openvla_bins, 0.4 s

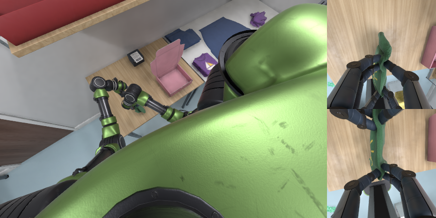R -205 -28 788, 5 7 100, 83 -56 0, 0, tips 0 -9 145, 12 7 147, -12 6 147. L -262 -112 817, 18 25 95, 87 -48 -3, 1, tips 0 11 146, 12 -8 147, -12 -6 147. Base. Camera 1700, 0 -31 -95

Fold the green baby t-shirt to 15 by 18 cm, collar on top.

149 107 119 122 114 128 0 128 128 128 128 128 128 128 128 128 147 108 119 124 114 129 0 128 128 128 128 128 128 128 128 128 128 128 128
